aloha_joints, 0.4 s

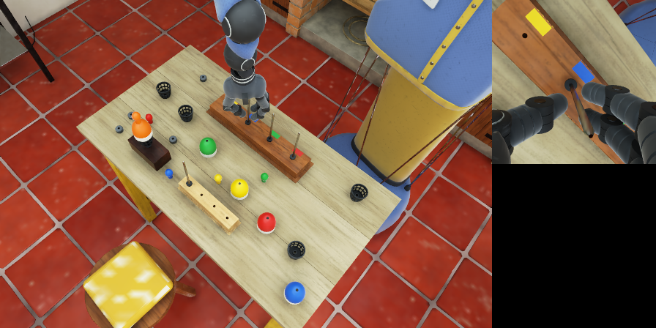R joints 114 38 -127 126 -64 10 27, 572 -209 106, -14 -3 -99, -82 57 10, 12, tips 0 -18 176, 15 17 178, -15 16 178. Torso joints 735. Base. Camera 981 293 992, -30 -36 -88, -80 60 2
[1.986, 0.662, -2.221, 2.194, -1.125, 0.179, 0.463, 0.08, 0.000, -0.018, 0.176, 0.015, 0.017, 0.178, -0.015, 0.016, 0.178, 0.735, 0.000, 0.000, 0.000]

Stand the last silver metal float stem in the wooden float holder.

[2.127, 0.680, -2.172, 2.218, -1.186, 0.334, 0.470, 0.08, 0.000, -0.018, 0.176, 0.015, 0.017, 0.178, -0.015, 0.016, 0.177, 0.735, 0.000, 0.000, 0.000]
